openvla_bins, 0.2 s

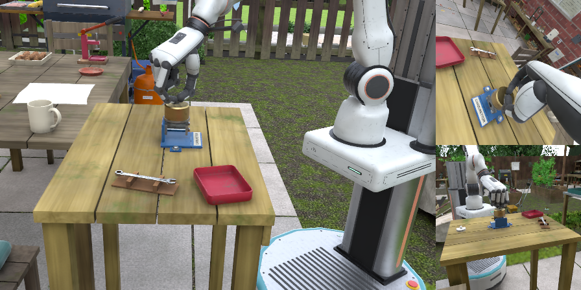R -110 -111 1150, -6 91 41, -76 23 -61, 0, tips 24 53 154, 26 78 157, 9 64 89, -14 60 80, -31 59 73. Base. Camera 477, 6 -91 -40

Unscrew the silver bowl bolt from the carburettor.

127 127 127 129 86 111 0 128 128 128 128 128 128 128 128 128 128 128 128 128 128 128 128 128 128
